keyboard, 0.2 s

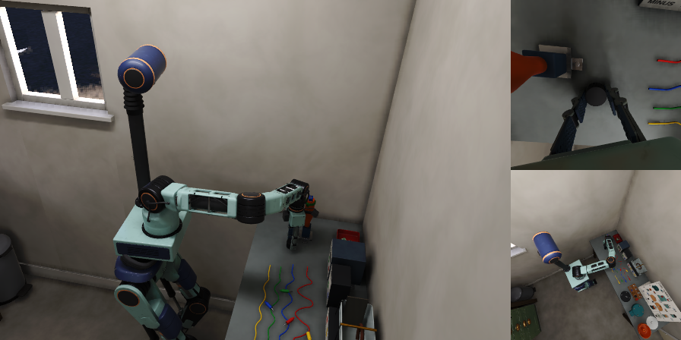R 208 1159 1294, -1 100 0, 17 0 -99, 42. Base. Camera 1186, 2 52 85, 100 -4 0

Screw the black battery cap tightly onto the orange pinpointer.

> x10
